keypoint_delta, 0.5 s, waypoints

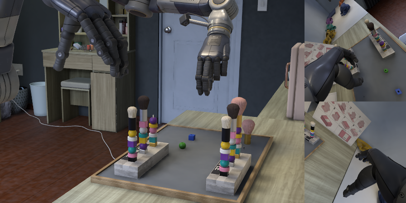R -102 100 704, 0 100 0, 92 0 -38, 96, tips 15 -12 123, 21 106 124, 4 106 125, -13 107 122, -28 104 102. L 142 212 1107, 0 100 0, 34 0 94, 46, tips 15 -16 124, 23 -77 125, 7 -77 125, -10 -41 66, -21 -39 59. Base. Camera 1198, 0 22 98, 100 -1 0

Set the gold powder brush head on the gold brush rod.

R500500500 L578534543463500501538500497t500500500i500500500m500500500r500500500l500500500 B500500500
